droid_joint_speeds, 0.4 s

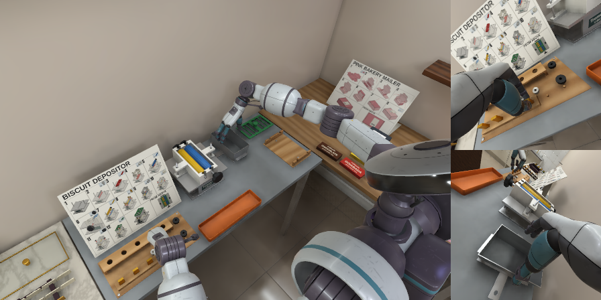R joints 80 32 -71 48 108 -74 -83, 847 -240 959, 7 -1 -100, 0 100 -1, 114, tips 21 -9 153, 34 125 155, 9 125 155. L joints 8 40 -2 121 29 -75 21, 559 365 904, 1 1 -100, -100 0 -1, 0, tips 21 -45 153, 24 -69 155, 9 -54 91. Torso joints 554. Base. Camera 27 564 2052, 50 -47 -73, -66 -75 4

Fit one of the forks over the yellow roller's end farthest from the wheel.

[0.00, 0.00, 0.00, 0.00, 0.00, 0.00, 0.00, 0.05, 0.000, 0.000, 0.000, 0.000, 0.000, 0.000, 0.000, 0.000, 0.000, 0.06, 0.03, 0.01, 0.06, 0.04, -0.11, 0.03, 1.00, 0.000, -0.003, -0.001, 0.001, 0.003, -0.001, 0.000, -0.001, -0.012, 0.000, 0.000, 0.000, 0.000]
